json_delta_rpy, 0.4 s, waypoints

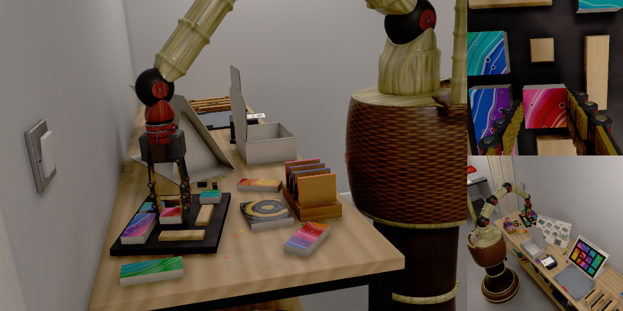R 663 317 898, 0 -1 -100, -100 7 0, 49. Base. Camera 451 1271 1307, 6 -95 -29, -100 -4 -8

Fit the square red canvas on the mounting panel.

{"arm": {"position": {"x": -0.1, "y": 0.2, "z": -13.4}, "rotation": {"roll": 0.1, "pitch": -0.1, "yaw": 0.0}, "grip": 0.30}, "base": {"forward": 0.0, "left": 0.1, "turn_left": 0.0}}
